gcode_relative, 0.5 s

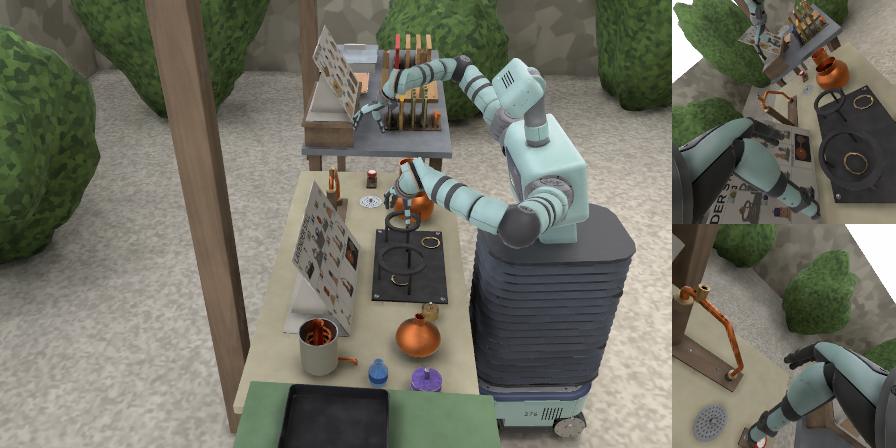R 563 -337 1012, 0 0 -100, 97 -26 0, 81, tips 13 -10 103, 18 89 104, 3 90 105. L 499 185 1006, 0 0 -100, -43 90 0, 81, tips 13 9 104, 18 -88 105, 3 -88 105. Base. Camera 638 1553 1922, 2 -82 -57, -100 -1 -2

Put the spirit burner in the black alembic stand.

T2 G91 G1 X-34.4 Y30.8 Z-78.2 A0.0 B0.0 C0.0 S75.0
T2 M100 (thumb) 0.2 -0.7 0.0
T2 M100 (index) -0.1 1.1 0.1
T2 M100 (middle) 0.0 1.4 0.0
